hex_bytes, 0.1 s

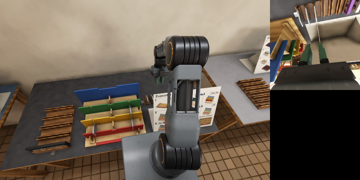R 155 600 500, 6 94 -34, 99 0 16, 22. Base. Camera 848, 0 81 58, 100 0 0

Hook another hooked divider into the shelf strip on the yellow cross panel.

890836910800800800C38800800800
